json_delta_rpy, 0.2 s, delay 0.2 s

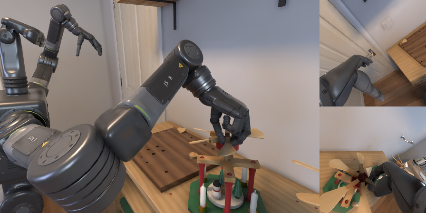R 469 -506 226, 2 -1 -100, 64 -77 2, 8, tips 15 34 124, 23 57 125, 7 56 125, -10 43 56, -22 41 51. L 329 303 452, 0 0 -100, -100 0 0, 96, tips 15 12 123, 21 -106 124, 4 -106 125, -13 -107 122, -28 -104 102. Base. Camera 113 -785 437, 49 83 -27, 86 -52 -4

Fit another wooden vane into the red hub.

{"right": {"position": {"x": -0.7, "y": 0.8, "z": 0.2}, "rotation": {"roll": 0.0, "pitch": -0.2, "yaw": -2.5}, "grip": 0.00}, "left": {"position": {"x": 0.4, "y": 0.2, "z": -0.2}}}
